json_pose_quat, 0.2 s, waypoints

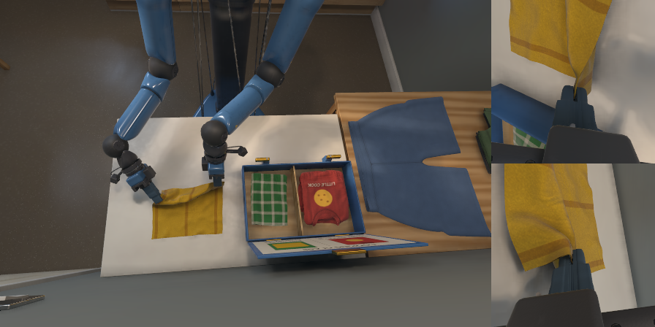R 580 -283 57, 67 47 -58, 65 0 76, 2. L 536 -71 88, 42 0 -91, -91 0 -42, 2. Base. Camera 751 -47 947, -31 9 -95, 6 100 7
{"right": {"position": [0.580, -0.283, 0.057], "rotation": [0.131, 0.552, 0.696, 0.441], "gripper": 0.002}, "left": {"position": [0.536, -0.071, 0.088], "rotation": [0.154, -0.691, 0.689, -0.152], "gripper": 0.002}, "base": [0.000, 0.000, 0.000]}

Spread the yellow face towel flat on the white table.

{"right": {"position": [0.570, -0.283, 0.052], "rotation": [0.127, 0.554, 0.696, 0.439], "gripper": 0.000}, "left": {"position": [0.522, -0.071, 0.073], "rotation": [0.139, -0.695, 0.692, -0.140], "gripper": 0.000}}
